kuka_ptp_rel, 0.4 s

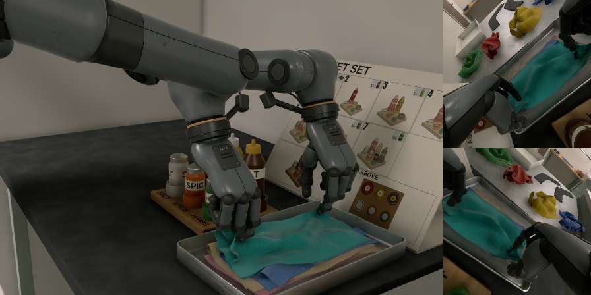R joints 76 19 -85 68 -120 77 -73, 543 62 56, -19 16 -97, 78 -57 -25, 20, tips 17 21 124, 26 71 125, 6 44 75, -13 40 67. L joints 39 30 -29 71 48 -74 -16, 653 223 56, -21 19 -96, -74 61 28, 19, tips 17 -22 124, 26 -72 125, 6 -44 75, -13 -40 66. Torso joints 709. Base. Camera 753 -621 390, -30 91 -28, 95 31 1

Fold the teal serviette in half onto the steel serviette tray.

R: PTP_REL {A1 0.98, A2 1.36, A3 0.56, A4 1.67, A5 0.82, A6 1.04, A7 -0.14}
R: GRIP(19.8)
L: PTP_REL {A1 0.38, A2 0.46, A3 0.74, A4 1.17, A5 0.57, A6 -1.19, A7 0.34}
L: GRIP(19.4)
